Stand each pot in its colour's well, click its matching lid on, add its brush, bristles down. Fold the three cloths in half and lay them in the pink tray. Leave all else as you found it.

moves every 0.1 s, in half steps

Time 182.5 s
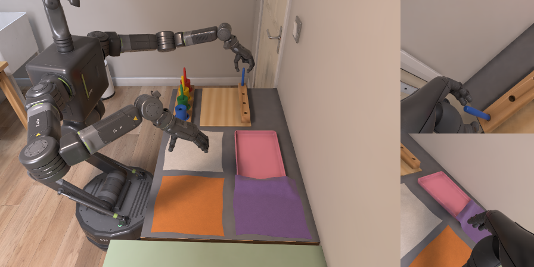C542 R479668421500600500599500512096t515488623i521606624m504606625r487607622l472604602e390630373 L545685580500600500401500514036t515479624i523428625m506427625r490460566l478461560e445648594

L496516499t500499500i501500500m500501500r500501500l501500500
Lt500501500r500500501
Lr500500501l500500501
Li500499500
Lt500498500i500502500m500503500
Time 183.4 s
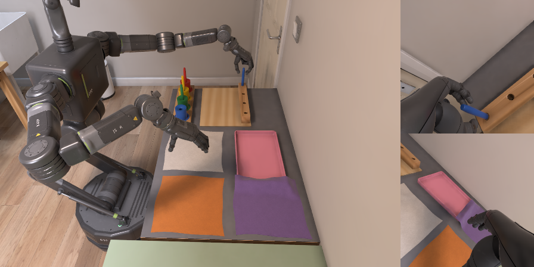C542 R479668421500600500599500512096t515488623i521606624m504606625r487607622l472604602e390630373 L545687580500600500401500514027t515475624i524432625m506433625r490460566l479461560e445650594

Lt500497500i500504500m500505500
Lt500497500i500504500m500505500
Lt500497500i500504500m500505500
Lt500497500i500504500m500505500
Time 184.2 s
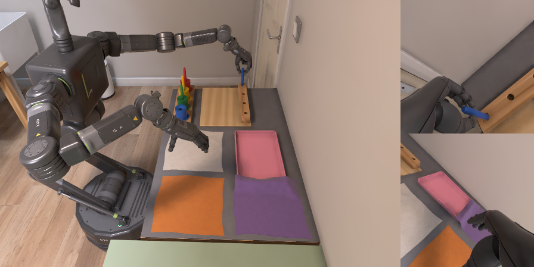C542 R479668421500600500599500512096t515488623i521606624m504606625r487607622l472604602e390630373 L545687580500600500401500514009t515468624i524442625m506445626r490460566l479461560e445650594

Lt500498499i499501499m500501499
Lt501491497i498503498m499503497r500500498l500500499
Lt501485495i498506497m499506496r500500497l500500497
Lt501484494i498508497m499507496r500500497l501500497
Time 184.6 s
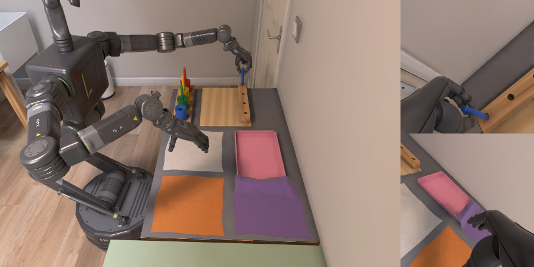C542 R479668421500600500599500512096t515488623i521606624m504606625r487607622l472604602e390630373 L545687580500600500401500514005t515466624i523443625m506447624r490460564l479461558e445650594

Lt501485495m500506497r500500497
Li498509497m500505498r500500497l501499498
Lr500500497l500500498
Lr500500497l500500498
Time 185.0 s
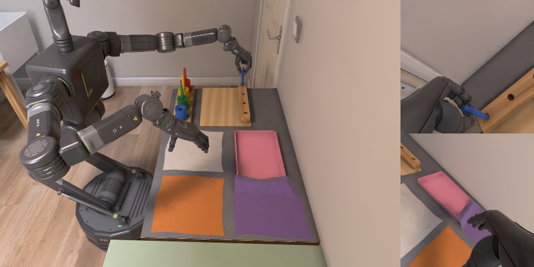C542 R479668421500600500599500512096t515488623i521606624m504606625r487607622l472604602e390630373 L545687580500600500401500514004t515465623i523443625m506449624r490460561l479460555e445650594

L498496500r500500497l500500498
L498488500
L498478500i498510496r500499498l500499498
L498464500
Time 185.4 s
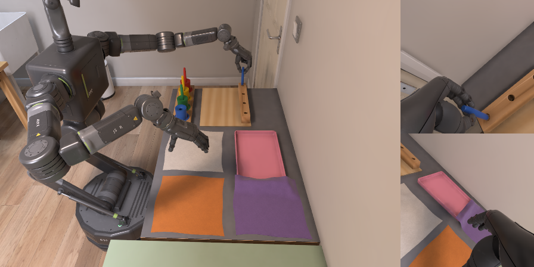C542 R479668421500600500599500512096t515488623i521606624m504606625r487607622l472604602e390630373 L545685580500600500401500514004t515465623i523443625m506449624r490460558l479460553e445649594

L498456500e504474501
L498454500m500504498r499499499l500499499
L498454502
L498462500
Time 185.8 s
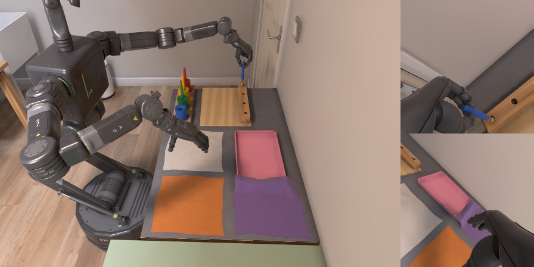C542 R479668421500600500599500512096t515488623i521606624m504606625r487607622l472604602e390630373 L545676580500600500401500514004t515465623i523443625m506449624r490459557l478459551e446644594

L496470499r500498499
L498482500
hold
L498498500
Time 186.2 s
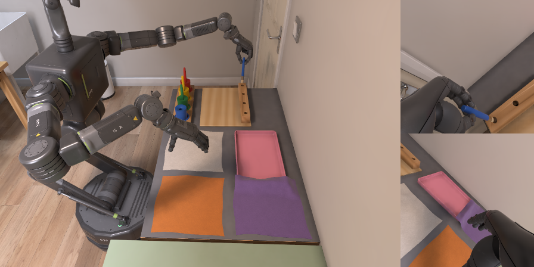C542 R479668421500600500599500512096t515488623i521606624m504606625r487607622l472604602e390630373 L545672580500600500401500514004t515465623i523443625m506449624r490457556l478459551e446642593

hold
L494496499
L487492492
L476488485
L463482477
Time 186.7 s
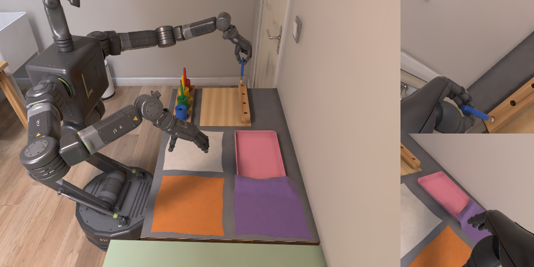C542 R479668421500600500599500512096t515488623i521606624m504606625r487607622l472604602e390630373 L543672578500600500401500514004t515465623i523443625m506449624r490457556l478459551e445643596

L450476469
L437472457
L429472448
L427480441498504502500
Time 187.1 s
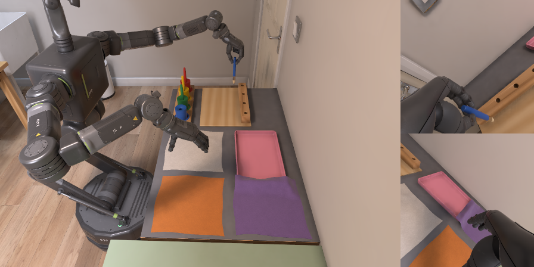C542 R479668421500600500599500512096t515488623i521606624m504606625r487607622l472604602e390630373 L531666570501600501401500514004t515465623i523443625m506449624r490457556l478459551e440646604

L428486435498506502500e483506522
L427492433500506502500
L427494433500506502500t500486495m500503499
L427494433500508502500
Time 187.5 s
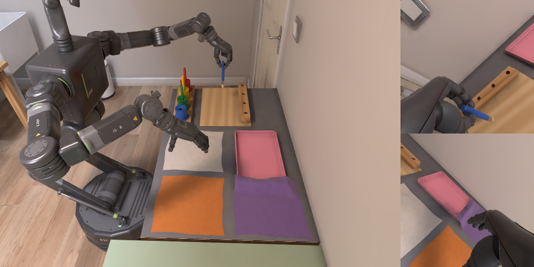C542 R479668421500600500599500512096t515488623i521606624m504606625r487607622l472604602e390630373 L515665556500600500402500518004t515465623i523443625m506449624r490457556l478459551e437648608

L427494431500508502500
L427494431498508502500
L429494433498508500500
L429494433500508500500
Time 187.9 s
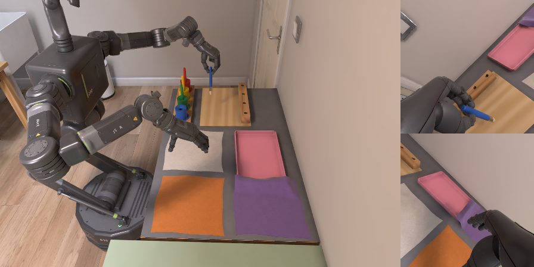C542 R479668421500600500599500512096t515488623i521606624m504606625r487607622l472604602e390630373 L500664541501600500403501523004t515465623i523443625m506448625r490457556l478459551e437649607

L429496433500506502500
L426496439500504502500e515498480
L419498444500504502500e513496482
L416498454
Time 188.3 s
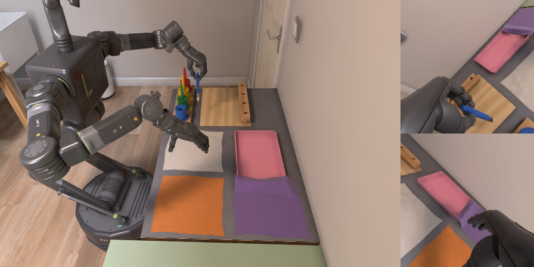C542 R479669421500600500599500512096t515488623i521606624m504606625r487607622l472604602e390630373 L486664529500600500404500526004t515465623i523443625m506448625r490457556l478459551e439650603

L417500460
L427508476
L439512489e500496502
L456512498e496488512
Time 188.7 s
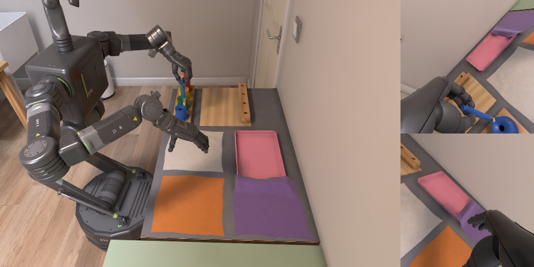C542 R479669421500600500599500512096t515488623i521606624m504606625r487607622l472604602e390629373 L469665522500600500404500527004t515465623i523443625m506448625r490457556l478459551e441650601

L471508502e496488512
L483504504e497494508
hold
hold
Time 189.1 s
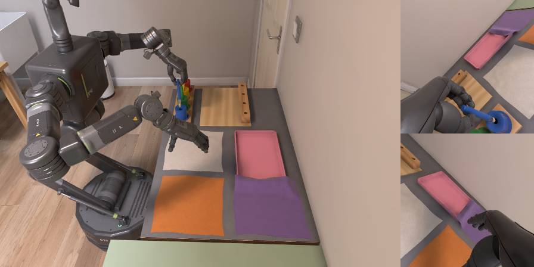C542 R479668421500600500599500512096t515488623i521606624m504606625r487607622l472604602e390629373 L465667522500600500404500527004t515465623i523443625m506448625r490457556l478459551e440648602

hold
L498504502
L498508502
L497512504
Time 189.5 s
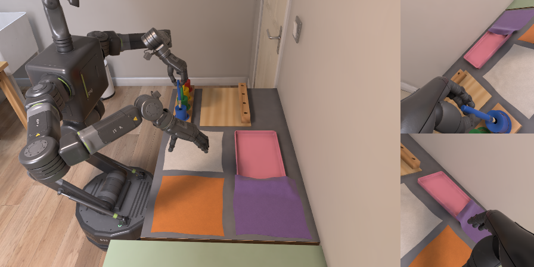C542 R479668421500600500599500512096t515488623i521606624m504606625r487607622l472604602e390629373 L465668522500600500404500527004t515465623i523443625m506448625r490457556l478459551e440649603

L498514502
L498516502
L500514502
L500514502
